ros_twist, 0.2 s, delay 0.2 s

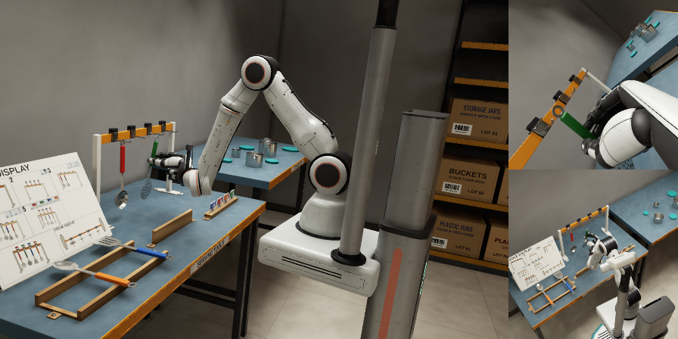R 760 -53 222, 99 15 -3, 15 -99 0, 11, tips 21 48 176, 33 81 178, 8 81 177, -14 61 80, -31 59 72. Base. Camera -292 1181 595, 44 -87 -23, -87 -47 10

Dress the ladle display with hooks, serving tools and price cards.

twist: {linear: {x: 0.033, y: 0.006, z: 0.004}, angular: {x: -0.02, y: 0.23, z: -0.07}}
gripper: {position: 0.000}
thumb: {thumb_x: 0.000, thumb_y: 0.000, thumb_z: 0.000}
index: {index_x: 0.000, index_y: 0.000, index_z: 0.000}
middle: {middle_x: 0.000, middle_y: 0.000, middle_z: 0.000}
ring: {ring_x: 0.000, ring_y: 0.000, ring_z: 0.000}
little: {little_x: 0.000, little_y: 0.000, little_z: 0.000}
cmd_vel: {linear: {x: 0.000, y: 0.000}, angular: {z: 0.00}}
